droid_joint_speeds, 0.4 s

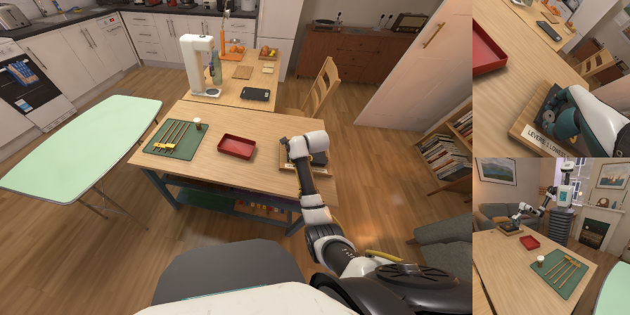R joints 20 17 98 7 -79 16, 534 -349 840, 0 -1 -100, 97 -25 0, 18, tips 15 30 124, 24 62 125, 6 64 125, -10 40 57, -21 40 52. Torso joints 331. Base. Head -8 49. Camera 91 -14 1425, 61 -9 -78, -13 -99 0

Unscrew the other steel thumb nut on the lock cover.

[0.28, 0.45, -0.41, 1.61, -0.19, -1.95, 0.97, 0.000, 0.000, 0.000, 0.000, 0.000, 0.000, 0.000, 0.000, 0.000, -0.002, 0.002, -0.001, -0.001, 0.002, -0.002, 0.000, 0.000, 0.000, 0.000, 0.00, 0.00]
